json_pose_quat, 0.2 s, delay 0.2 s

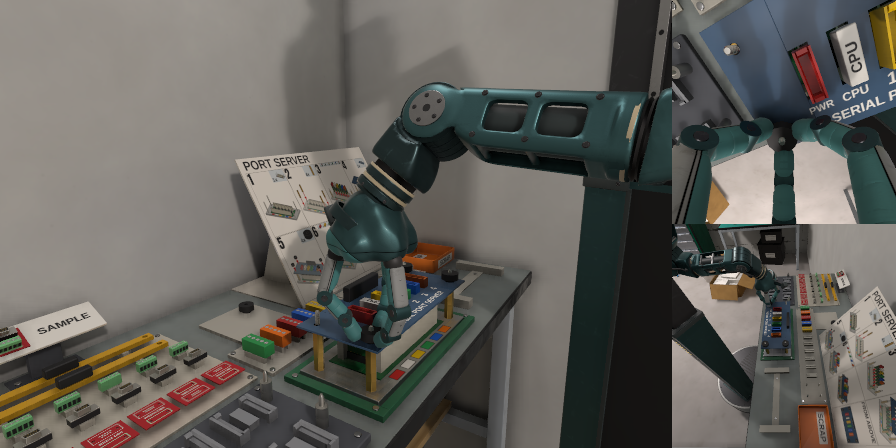R 210 -147 89, 0 0 -100, -92 40 0, 20, tips 0 -20 151, 15 8 150, -15 9 150. Base. Camera 415 270 320, -35 -91 -22, -93 37 -3
{"arm": {"position": [0.210, -0.147, 0.089], "rotation": [0.000, -0.548, 0.836, -0.001], "gripper": 0.020, "thumb": [0.000, -0.020, 0.151], "index": [0.015, 0.008, 0.150], "middle": [-0.015, 0.009, 0.150]}, "base": [0.000, 0.000, 0.000]}

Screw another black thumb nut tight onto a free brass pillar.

{"arm": {"position": [0.211, -0.148, 0.089], "rotation": [-0.003, -0.439, 0.898, 0.003], "gripper": 0.005, "thumb": [0.000, -0.004, 0.143], "index": [-0.004, -0.003, 0.139], "middle": [0.004, -0.002, 0.139]}}
